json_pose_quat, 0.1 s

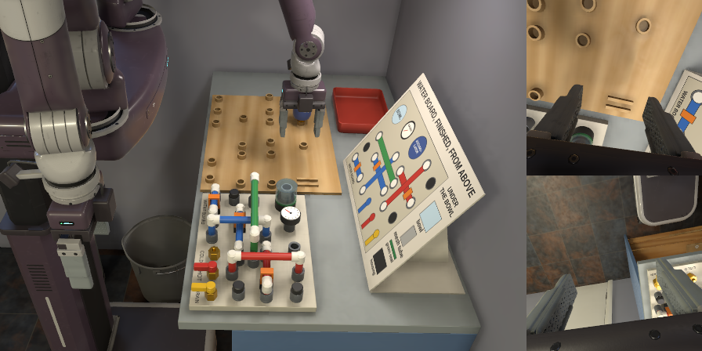R 94 -382 246, 0 0 -100, 0 100 0, 94. L 443 132 123, -1 -1 -100, 100 5 -1, 72. Base. Camera 322 -905 828, 3 77 -63, 100 -1 4
{"right": {"position": [0.094, -0.382, 0.246], "rotation": [0.001, 0.000, -1.000, -0.001], "gripper": 0.094}, "left": {"position": [0.443, 0.132, 0.123], "rotation": [0.001, 0.687, 0.726, -0.006], "gripper": 0.072}, "base": [0.000, 0.000, 0.000]}

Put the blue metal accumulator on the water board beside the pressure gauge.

{"right": {"position": [0.094, -0.381, 0.247]}, "left": {"position": [0.452, 0.203, 0.125], "rotation": [-0.003, 0.587, 0.810, -0.001]}}
